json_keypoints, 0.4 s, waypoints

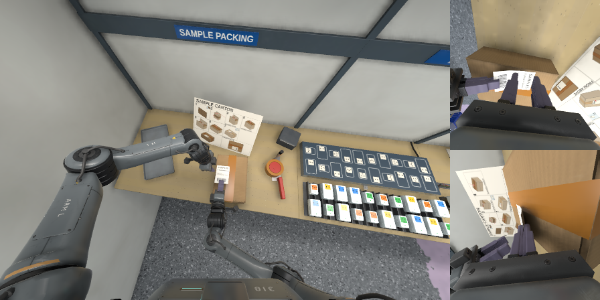R 373 21 934, 90 -9 -42, -42 4 -91, 0. L 454 71 978, -2 -19 -98, 100 -10 0, 30. Base. Head 0 67. Camera 218 0 1765, 39 0 -92, 0 -100 0
{"right": {"points": [264.6, 32.0, 984.0, 377.1, 20.3, 942.7, 368.7, 21.2, 924.4]}, "left": {"points": [455.9, 94.4, 1095.6, 478.5, 68.6, 978.0, 428.9, 73.5, 978.0]}, "base": [0.0, 0.0, 0.000], "head": [0.001, 1.170]}

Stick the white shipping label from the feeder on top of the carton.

{"right": {"points": [259.9, 31.5, 972.4, 372.4, 19.9, 930.9, 363.9, 20.7, 912.6]}, "left": {"points": [446.4, 43.9, 1056.9, 469.2, 18.2, 939.2, 419.6, 23.1, 939.1]}, "base": [-0.1, 0.0, 0.000]}
